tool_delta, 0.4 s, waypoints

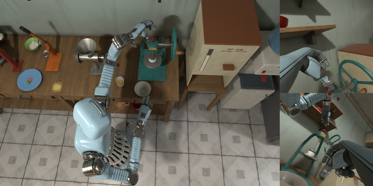R -15 1416 530, 12 66 74, 30 -74 61, 34, tips 16 64 127, 25 114 127, 6 115 127, -9 63 72, -20 61 63. L 28 1046 837, 56 83 -2, -41 25 -88, 66, tips 16 -48 128, 25 -130 127, 6 -130 127, -11 -131 122, -27 -133 106. Camera 1571, -4 92 39, 100 4 0

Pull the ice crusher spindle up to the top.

R531492561526502472501t500499500i500500500m500500500r500500500l501500500 L455486509502500502501t500499500i500500500m500500500r500500500l500500501
